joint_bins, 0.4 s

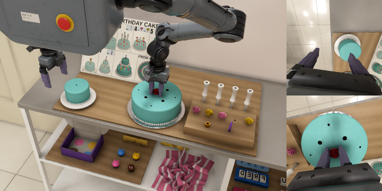R joints 49 40 -94 97 -60 -34 140, 339 -193 119, 0 0 -100, 2 100 0, 30. L joints 55 54 -106 124 -58 -40 48, 229 215 185, -1 -5 -100, 98 -22 0, 94. Torso joints 729. Base. Camera -750 -444 1054, 73 21 -65, 28 -96 1

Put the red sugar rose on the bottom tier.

128 128 128 128 128 128 128 119 128 128 128 128 128 128 128 255 128 128 128 128
